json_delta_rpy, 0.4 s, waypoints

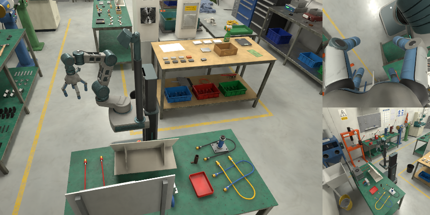R 383 6 303, 1 0 -100, -33 94 -1, 119, tips 0 -68 158, 70 0 158, 0 70 158, -70 0 158. Base. Camera 79 1365 1271, -19 -73 -66, -98 22 4

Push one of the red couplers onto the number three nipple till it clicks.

{"arm": {"position": {"x": -70.7, "y": 91.9, "z": -20.7}, "rotation": {"roll": 0.6, "pitch": 0.2, "yaw": 21.7}, "grip": 0.53, "thumb": {"thumb_x": 0.0, "thumb_y": 19.1, "thumb_z": -0.1}, "index": {"index_x": -17.4, "index_y": 0.0, "index_z": 0.0}, "middle": {"middle_x": 0.0, "middle_y": -17.4, "middle_z": 0.0}, "ring": {"ring_x": 17.4, "ring_y": 0.0, "ring_z": 0.0}}, "base": {"forward": 0.1, "left": 0.0, "turn_left": 0.0}}
